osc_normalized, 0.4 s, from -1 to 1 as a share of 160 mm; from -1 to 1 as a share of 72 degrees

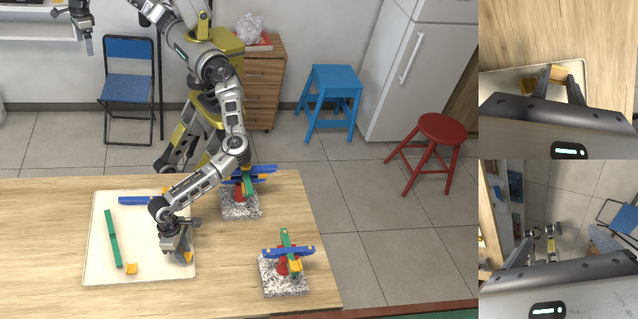R 387 -259 343, 0 0 -100, 0 -100 0, 110. L 390 579 42, -25 24 -94, 70 71 0, 32. Base. Camera 751 1262 1204, -44 -58 -69, -84 53 10

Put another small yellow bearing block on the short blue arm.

[0.000, 0.000, 0.000, 0.000, 0.000, 0.000, -1.00, -0.168, 0.121, 0.471, 0.001, -0.003, -0.141, 0.60, 0.000, 0.000, 0.000]
